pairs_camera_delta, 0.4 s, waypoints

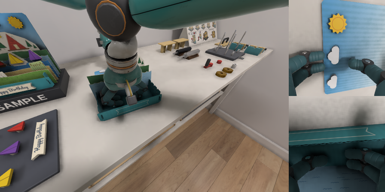R -61 14 322, -10 54 83, -92 26 -28, 29, tips 0 -24 127, 12 21 125, -12 24 130. L -143 -130 465, 8 84 53, 39 46 -80, 39, tips 0 28 130, 12 -28 132, -12 -28 132. Base. Head 11 43. Camera 229, 0 -73 -68

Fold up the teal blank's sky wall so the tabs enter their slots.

R: position x=+3 y=+5 z=+6 rotation rx=+0.3 ry=+0.4 rz=-0.3 grip=+6 thumb thumb_x=+0 thumb_y=-3 thumb_z=+2 index index_x=+0 index_y=+4 index_z=+5 middle middle_x=+0 middle_y=+1 middle_z=+1 | L: position x=+2 y=-14 z=-20 rotation rx=-0.2 ry=+0.1 rz=+0.0 grip=-6 thumb thumb_x=+0 thumb_y=+1 thumb_z=+0 index index_x=+0 index_y=+7 index_z=-2 middle middle_x=+0 middle_y=+6 middle_z=-2 | base forward=+0 left=+0 turn_left=+0.0
